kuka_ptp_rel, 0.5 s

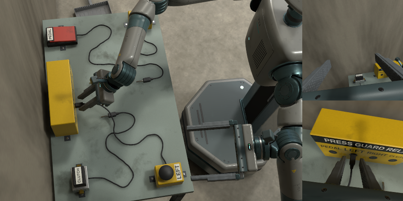R joints 88 0 -93 70 52 -73 -106, 812 106 70, 63 3 -78, 4 -100 0, 39. L joints 34 75 29 136 74 -83 -139, 494 461 465, 98 -8 -19, -6 -100 8, 128. Torso joints 642. Base. Camera 719 761 1539, -11 -40 -91, -99 12 7

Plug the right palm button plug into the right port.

R: PTP_REL {A1 3.48, A2 7.03, A3 0.01, A4 21.67, A5 1.15, A6 -8.97, A7 10.43}
L: PTP_REL {A1 0.07, A2 0.14, A3 -0.15, A4 -0.10, A5 0.03, A6 0.13, A7 0.03}
